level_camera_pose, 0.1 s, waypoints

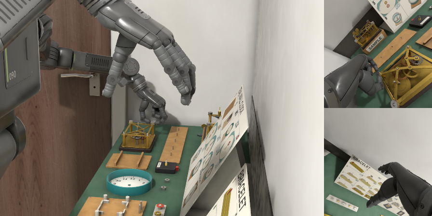R -18 186 715, 0 100 0, 99 0 -13, 96, tips 15 -12 123, 21 106 124, 4 106 125, -13 107 122, -28 104 102. L -20 568 1704, -1 100 0, -95 -1 31, 8, tips 19 -31 107, 19 -63 108, 7 -44 67, -10 -41 60, -22 -41 54. Base. Camera 621, 1 28 96, 100 -2 0
R495547429500600500599500487096t500500500i500500500m500500500r500500500l500500500 L495642676499600500405499531008t500500500i500500500m500500500r500500500l500500500 B500500500

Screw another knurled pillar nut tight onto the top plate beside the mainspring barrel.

L495642676500600500406500465008t500501500i499500499m499500505r500501505l501502505 B500500499
